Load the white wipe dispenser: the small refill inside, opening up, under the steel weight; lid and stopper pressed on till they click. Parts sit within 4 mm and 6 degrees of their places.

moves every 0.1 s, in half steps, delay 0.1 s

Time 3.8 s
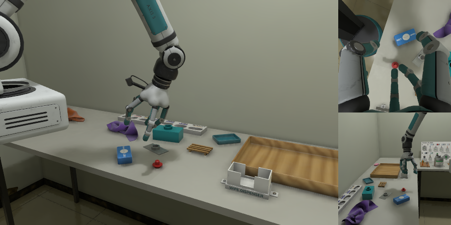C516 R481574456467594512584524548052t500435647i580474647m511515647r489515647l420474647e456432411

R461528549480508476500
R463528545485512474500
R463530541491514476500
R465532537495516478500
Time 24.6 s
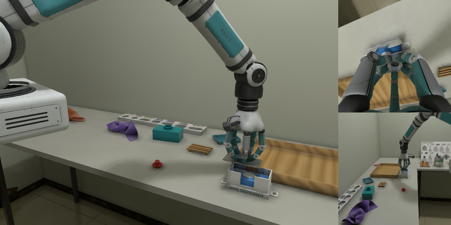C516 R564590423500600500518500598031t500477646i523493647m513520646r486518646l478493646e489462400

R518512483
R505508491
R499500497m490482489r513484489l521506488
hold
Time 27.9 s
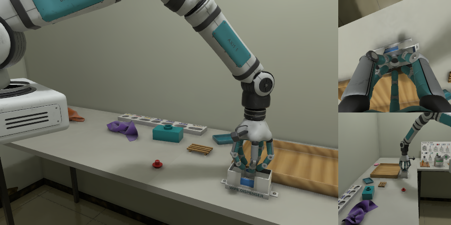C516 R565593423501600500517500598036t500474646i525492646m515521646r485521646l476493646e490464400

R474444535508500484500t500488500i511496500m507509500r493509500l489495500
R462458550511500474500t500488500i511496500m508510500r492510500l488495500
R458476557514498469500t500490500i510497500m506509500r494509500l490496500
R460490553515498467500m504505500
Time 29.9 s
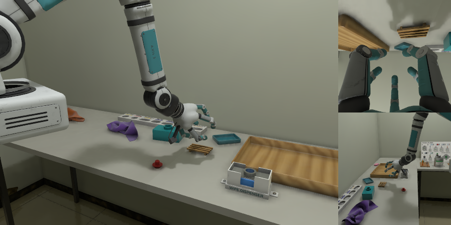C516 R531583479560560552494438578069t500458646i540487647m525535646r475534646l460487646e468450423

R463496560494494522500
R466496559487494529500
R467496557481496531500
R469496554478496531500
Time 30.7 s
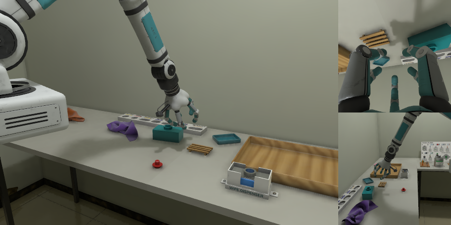C516 R517583502528590534511462592069t500458646i540487647m525535646r475534646l460487646e458448431

R465498556473498528500
R467498555473500525500
R464498558471500524500
R462500561472500523500
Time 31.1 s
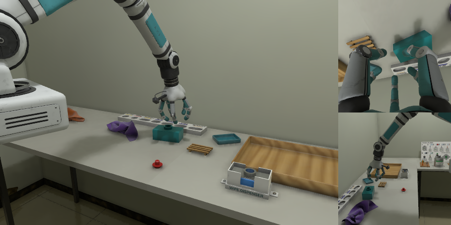C516 R509583515510599513516485598069t500458646i540487647m525535646r475534646l460487646e458459440

R464508558478500517500
R466516552484500511500
R475522536491500506500
R487524518
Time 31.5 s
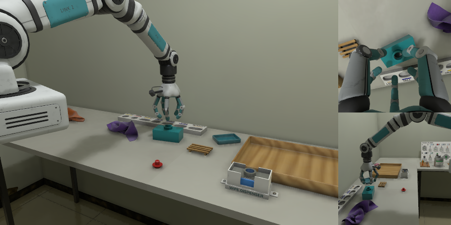C516 R502587526500600500517500599069t500458646i540487647m525535646r475534646l460487646e457474449

R496516507
hold
R499498497
hold
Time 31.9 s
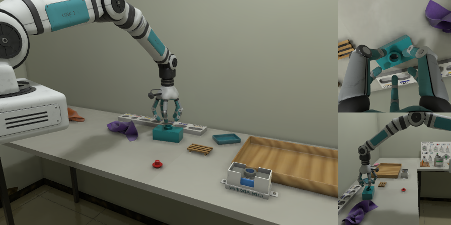C516 R501590527500600500517500599069t500458646i540487647m525535646r475534646l460487646e457477450

hold
R501506498t500503500i496501500m498498500r502497500l504501500
R501520498m498497500
R500532496t500504500i495502500r502497500l504501500
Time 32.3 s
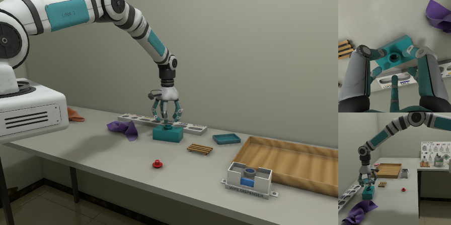C516 R502593527500600500517500599064t500460646i537488647m524533646r477532646l463488646e457478450

R500536496t500503500i495502500m498497500r502497500l504502500
R499530497t500503500i496502500m498497500r502497500l504502500
R499522497t500503500i495501500r502497500l504502500
R499512497t500503501i495501500m498497501r502497501l505501500
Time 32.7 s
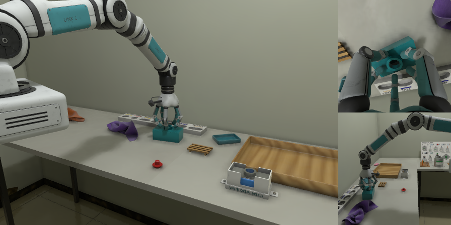C516 R502599527500600500517500599057t500464646i532489647m522530646r479529646l467490646e457483451

Rt500503501i495501500m498497501r502497501l505501500
Rt500504500i495502500r502496500l505501500
Rt500505500i495502500m497496500r503495500l505501500
Rt500505500i495502500m497495500r503495500l504502500
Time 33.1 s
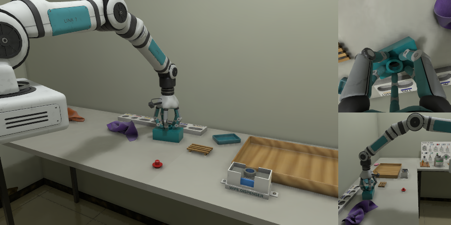C516 R502600527500600500517500599048t500469647i527491647m519527647r482525647l472491647e458483451

Rt500505500i495502500m497495500r503496500l505502500
Rt500505500i495502500m497496500r503496500l505502500
Rt500505500i500500499m496496500r504495500l500500499
Rt500505500i500500499m496496499r501499499l500500499
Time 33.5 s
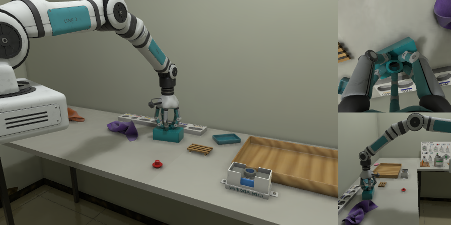C516 R502599527500600500517500599039t500473647i525492647m516522647r484522648l474492647e458483451

Rt500500499m497495500
Rt500504498i492502498m497495498r505494497l507502498
Rt500510495i484505493m492489493r510486493l515505494
Rt500516493i478507489m488484489r514481489l522507489
Rt500516492i478507488m488483488r513481488
Rm488484489l521507489
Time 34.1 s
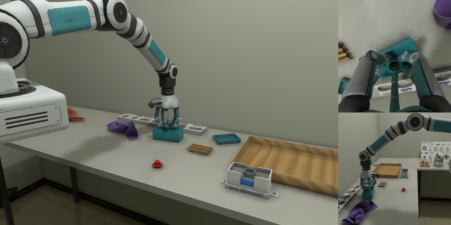C516 R502600527500600500517500599034t500475646i524493646m514520646r485521646l476492646e458483451

R500496496
Ri479506489r512481489
R500498496
hold
hold
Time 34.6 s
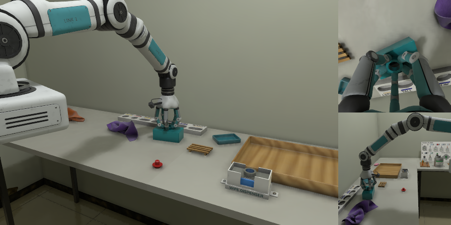C516 R502600527500600500517500599034t500475646i524493646m514520646r485521646l476492646e458483451

R499482497
R499464497
R501442498
R503428495
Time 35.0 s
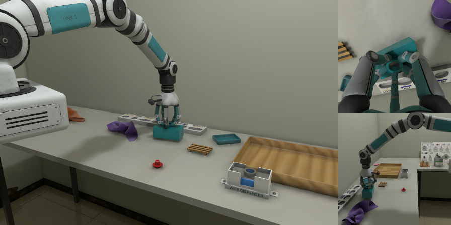C516 R502591527500600501517499599034t500475646i524493646m514520646r485521646l476492646e457478450

R511420478499500502500i479505488
R522424460499502502500
R538448434
R551474414500504500500
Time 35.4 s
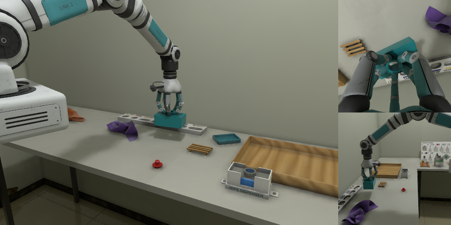C516 R507579519500600500518500598034t500475646i523493646m514520646r485521646l475492646e458465444

R556492405500504500500
R556496405500504500500
R556498405500504500500i479504489r511481489l521508489
R557498403498504499500
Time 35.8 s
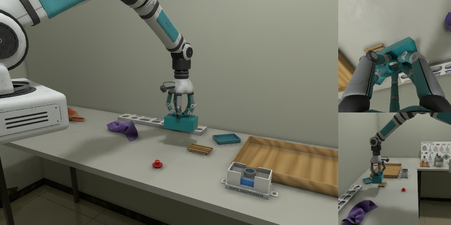C516 R519578499500600501521499598034t500475646i523493646m514520646r485521646l475492646e464457434

R557498403497504501500
R559496405500504500500
R557498403500504500500
R557498403500504500500
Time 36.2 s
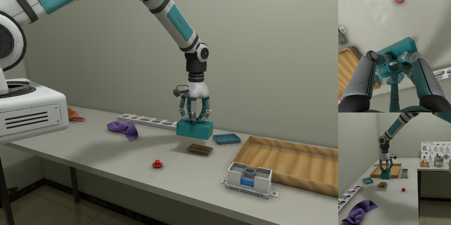C516 R533578475499600500524500597034t500475646i523493646m514520646r485521646l475492646e470453424

R556496405498504499500
R556498405498504499500
R556498405500504500500
R557498403500504500500
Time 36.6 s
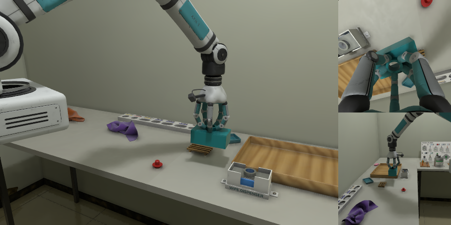C516 R546578455499600501527500596034t500475646i523493646m514520646r485521646l475492646e476452415

R557498403498504499500
R556498405498504499500
R554498409500504500500i479503489m490483489
R552498412500504500500
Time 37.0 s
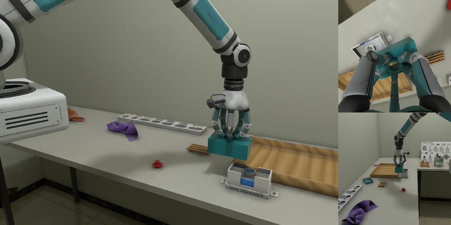C516 R558578434499600500530500595034t500475646i523492646m514519646r485521646l475492646e482453405

R544500424
R536502438
R523510458
R512516477t500516492m489484490
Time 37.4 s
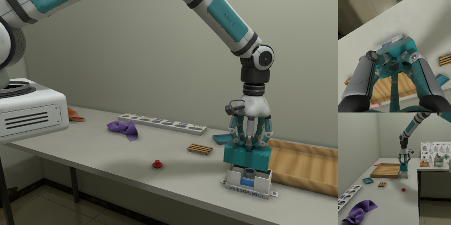C516 R565579423499600500530500595034t500475646i523492646m514519646r485521646l475492646e486457399

R505510489
hold
hold
R497498501
Rr510481489
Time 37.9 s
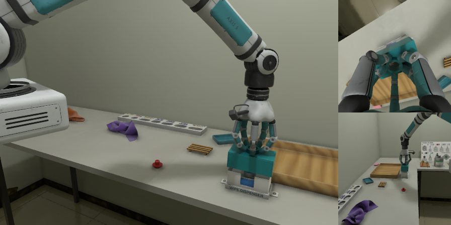C516 R566581422499600500530500595034t500475646i523492646m514519646r485521646l475492646e487458398

hold
R497498501
R496498502
hold
hold
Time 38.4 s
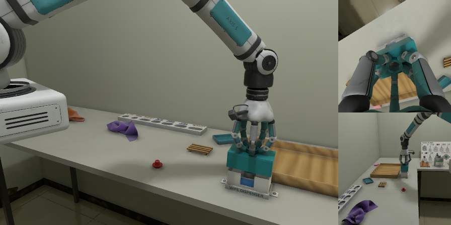C516 R566581422499600500530500595034t500475646i523492646m514519646r485520646l475492646e487458399

hold
R498504499498502499500
R497512501497504498500
R497516501
R498518499
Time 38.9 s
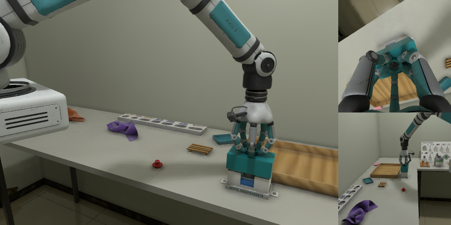C516 R565583422500600498532502595034t500475646i523492646m514519646r485520646l475492646e488459399

R499524497
R498532499
R498536499
R498536499
